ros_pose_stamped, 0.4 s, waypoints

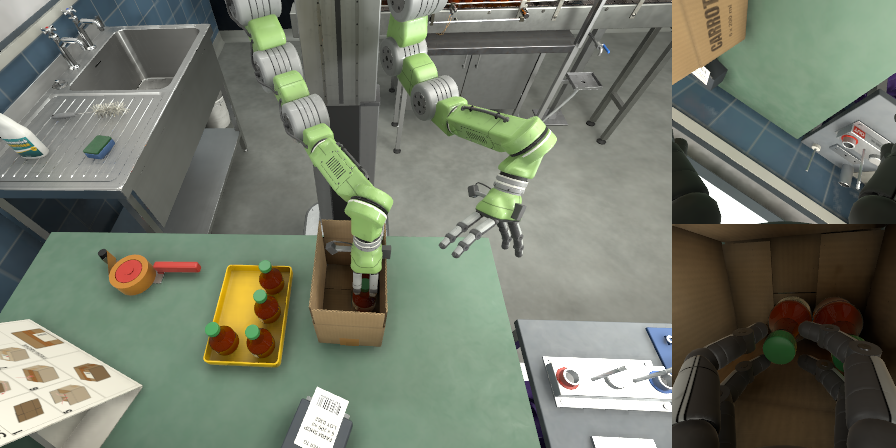R 634 82 126, 17 -1 -98, -98 4 -17, 28, tips 19 -22 147, 18 22 147, -18 22 146, -18 -22 147. L 612 334 229, 57 -24 -79, -28 84 -46, 126, tips 19 100 127, 18 -102 129, -18 -100 130, -18 102 129. Base. Camera 1001 63 897, -57 -6 -82, -4 100 -5
right_pose: {position: {x: 0.6339, y: 0.0824, z: 0.1257}, orientation: {x: -0.690, y: 0.718, z: -0.063, w: 0.060}}
right_gripper: {position: 0.0282}
right_thumb: {thumb_x: 0.0187, thumb_y: -0.0224, thumb_z: 0.1468}
right_index: {index_x: 0.0184, index_y: 0.0218, index_z: 0.1467}
right_middle: {middle_x: -0.0184, middle_y: 0.0217, middle_z: 0.1462}
right_ring: {ring_x: -0.0184, ring_y: -0.0224, ring_z: 0.1469}
left_pose: {position: {x: 0.6116, y: 0.3337, z: 0.2289}, orientation: {x: -0.205, y: 0.922, z: -0.191, w: 0.266}}
left_gripper: {position: 0.1261}
left_thumb: {thumb_x: 0.0185, thumb_y: 0.1001, thumb_z: 0.1273}
left_index: {index_x: 0.0184, index_y: -0.1024, index_z: 0.1286}
left_middle: {middle_x: -0.0184, middle_y: -0.1000, middle_z: 0.1301}
left_ring: {ring_x: -0.0184, ring_y: 0.1022, ring_z: 0.1288}
base: {forward: 0.0000, left: 0.0000, turn_left: 0.000}

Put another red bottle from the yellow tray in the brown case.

right_pose: {position: {x: 0.6374, y: 0.0719, z: 0.2681}, orientation: {x: -0.688, y: 0.717, z: -0.082, w: 0.075}}
right_gripper: {position: 0.0285}
right_thumb: {thumb_x: 0.0187, thumb_y: -0.0225, thumb_z: 0.1470}
right_index: {index_x: 0.0184, index_y: 0.0222, index_z: 0.1459}
right_middle: {middle_x: -0.0184, middle_y: 0.0223, middle_z: 0.1461}
right_ring: {ring_x: -0.0184, ring_y: -0.0228, ring_z: 0.1469}
left_pose: {position: {x: 0.6115, y: 0.3337, z: 0.2291}, orientation: {x: -0.205, y: 0.922, z: -0.191, w: 0.266}}
left_thumb: {thumb_x: 0.0185, thumb_y: 0.1008, thumb_z: 0.1265}
left_index: {index_x: 0.0184, index_y: -0.1024, index_z: 0.1287}
left_middle: {middle_x: -0.0184, middle_y: -0.1017, middle_z: 0.1288}
base: {forward: -0.0001, left: 0.0000, turn_left: 0.000}
